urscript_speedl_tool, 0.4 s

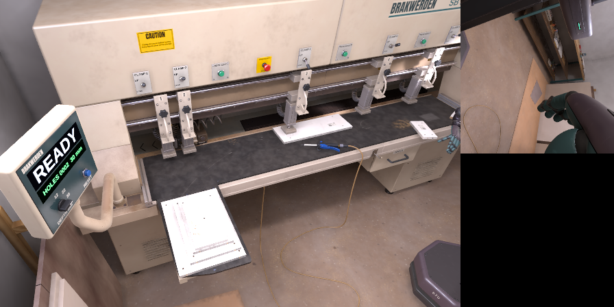R 1363 1235 1554, -57 82 -5, 4 -4 -100, 96, tips 15 -12 123, 21 106 124, 4 106 125, -12 106 122, -28 104 103. Base. Camera 1327, 0 64 77, 100 0 0

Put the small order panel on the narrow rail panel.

speedl(in_tool([0.069, 0.066, 0.103, 0.68, 0.03, -0.08]), a=5)
rq_move(90)
set_thumb([0.000, 0.054, 0.003])
set_index([0.000, -0.058, 0.002])
set_middle([0.000, -0.051, 0.000])
set_ring([0.000, -0.049, 0.000])
set_little([0.000, -0.035, 0.014])
set_base([-0.001, 0.001, 0.000])
